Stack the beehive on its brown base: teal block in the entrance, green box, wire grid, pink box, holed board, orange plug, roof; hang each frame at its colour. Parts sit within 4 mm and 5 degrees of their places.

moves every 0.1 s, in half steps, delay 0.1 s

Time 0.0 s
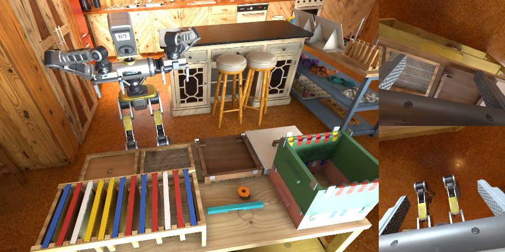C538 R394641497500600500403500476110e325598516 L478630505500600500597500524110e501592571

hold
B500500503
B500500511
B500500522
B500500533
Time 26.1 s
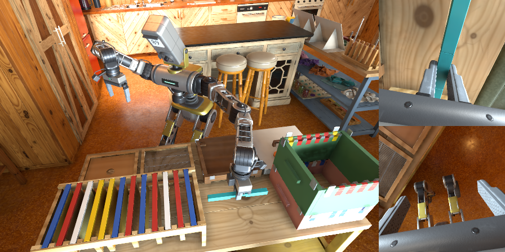C538 R408638485500600500415500553110e374597547 L539686372500600500511500401017e550640443

R500454500e500458500 L500456500e500458500
R500446500e502454499 L500446500e497454499
R500448500e502454499 L500448500e497454499
R500456500e500456500 L500456500e500456500
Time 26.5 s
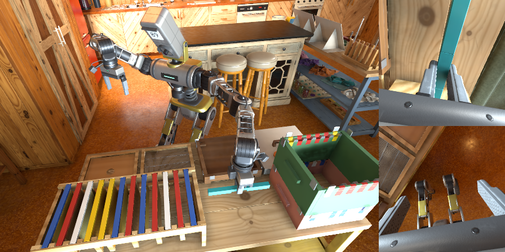C538 R408626484500600500415500553110e375585547 L540674372500600500511500401017e550628442

R500458500e500456500 L500458500e500456500
R500456500e500456500 L500456500e500456500
R500456500e500458500 L498454501e500456500
R500460500e500460500 L500460500e500458500
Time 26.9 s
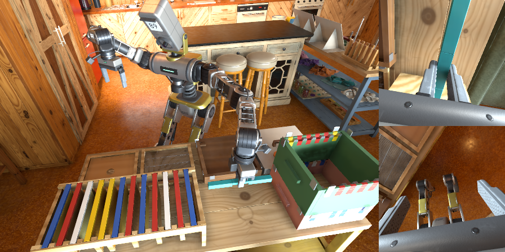C538 R408618484500600500415500553110e375578547 L540666372500600500511500401017e550621442

R500462500e500460500 L500460500e500460500
R500462500e500460500 L500462500e500460500
R500460500e500460500 L500462500e500460500
R500460500e500460500 L500460500e500460500
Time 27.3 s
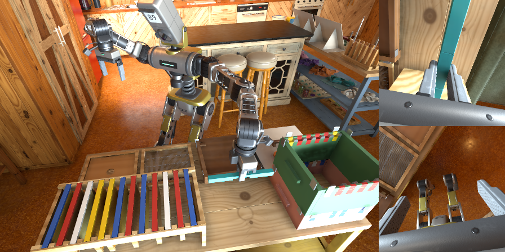C538 R408609484500600500415500553110e375569547 L539657372500600500511500401017e550612443

R500462500e500460500 L500460500e500460500
R500460500e500460500 L500460500e500460500
R500460500e500460500 L500460500e500460500
R500460500e500460500 L500460500e500460500
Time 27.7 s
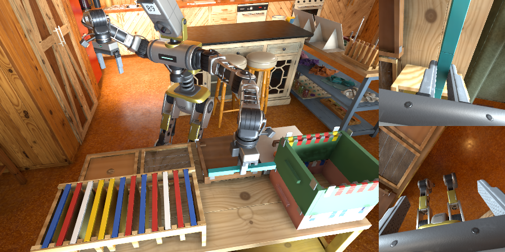C538 R408600484500600500415500553110e375560547 L539648372500600500511500401017e550603443

R500462500e498460501 L500462500e500462500
R500464500e498460501 L500466500e500462500
R500472500e496464501 L500472500e503464501
R500484500e498476501 L500482500e503476501
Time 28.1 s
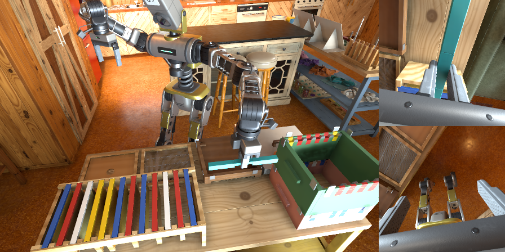C538 R408592484500600500415500553110e375551547 L539640372500600500511500401017e550595442

R500494500 L500492500
hold
L500498500
hold
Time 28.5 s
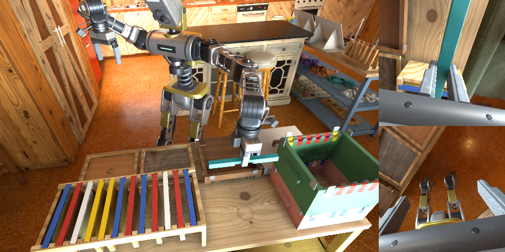C538 R408591484500600500415500553110e374548547 L539639372500600500511500401017e550592443

hold
B500500502
B500500511
B500500528
L504500500 B500500545
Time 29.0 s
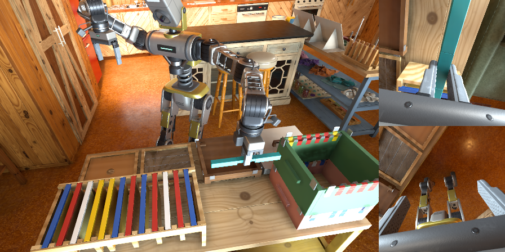C538 R409591483500600500414500551110e375548546 L543639373500600500513500401017e552592443

B500500557
R504500499 L504500500 B500500562
R502500499 B500500560
B500500552
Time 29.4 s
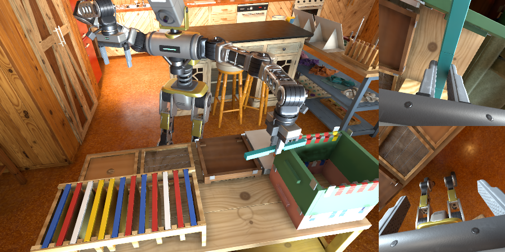C538 R423591471500600500407500536110e377548529 L574639386500600500530500405017e569592456

B500500538
L496498500 B500500520
R496500501
L495498498
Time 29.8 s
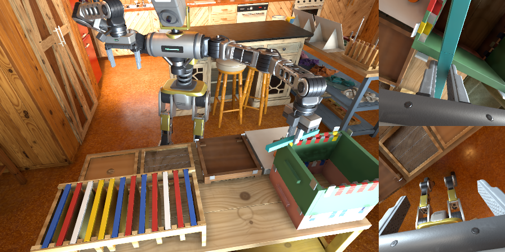C538 R431591466500600500404500526110e381548516 L590639396500600500539500408017e579592467

hold
hold
hold
hold
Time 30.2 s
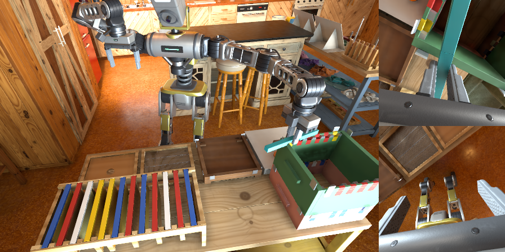C538 R430591466500600500404500527110e380548517 L589639395500600500539500408017e579592466

hold
L487490511
L470480524
L450474542
L434480557
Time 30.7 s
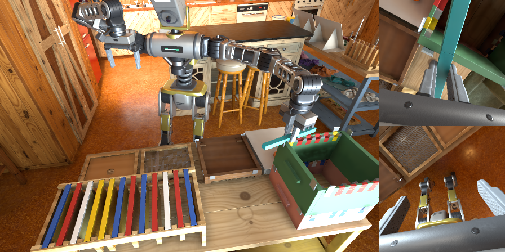C538 R430591466500600500404500527110e380548517 L586637398501600500539499408017e582592469

L428504565
L430528569
L434546569501504502500
L443556570501508502500
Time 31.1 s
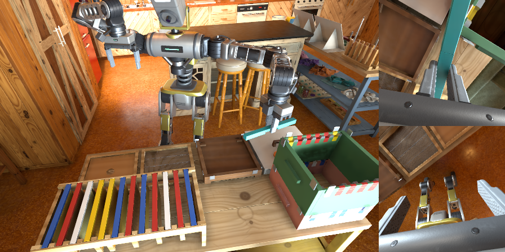C538 R430591466500600500404500527110e380548517 L571637411501600499539499408017e591594479

L450562572503512501500
L454564571503512501500
L456566572501512502500
L458568571501512502500
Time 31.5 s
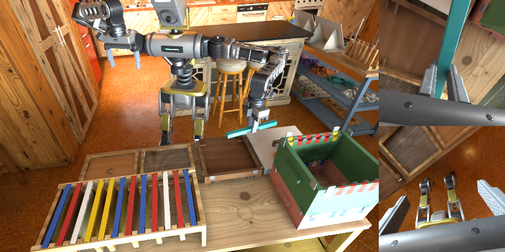C538 R430591466500600500404500527110e380548517 L559650426501600500532499405017e597596487

L460568570501512502500
L462570570500512500500
L462570570500512500500
L461570568501512502500
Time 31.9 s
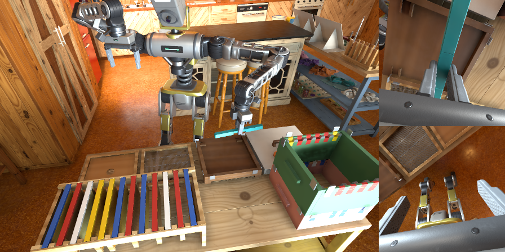C538 R430591466500600500404500527110e380548517 L550665441500600499523499403017e600598492

L462572565501512502500
L462572565500510500500
L464570565500506500500e489516483
L467568561500504500500
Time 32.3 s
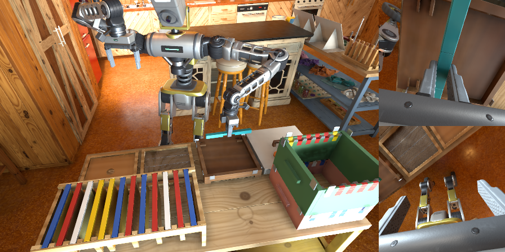C538 R430591466500600500404500527110e380548517 L541683458500600500514500401017e598602490

L474552546
L482536532
L490516514
L498504505
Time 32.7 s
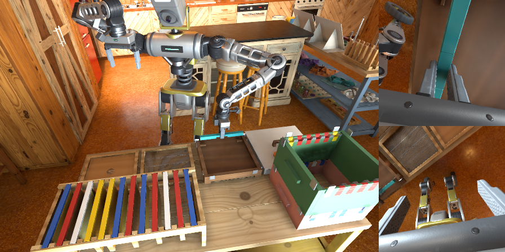C538 R430591466500600500404500527110e380548517 L536693466500600499513499401017e596605488

hold
hold
L505512502502500493500
L508524505501500487500
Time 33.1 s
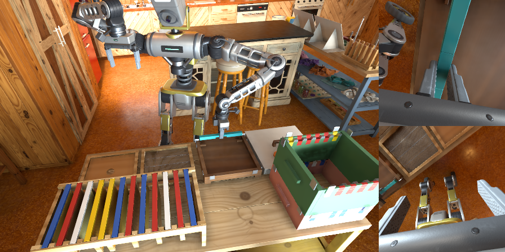C538 R430591466500600500404500527110e380548517 L535693467500600499513499401017e596606488

L501526504500502489500
L493520503499500498500
L494522502500500506500
L500522500499500513500
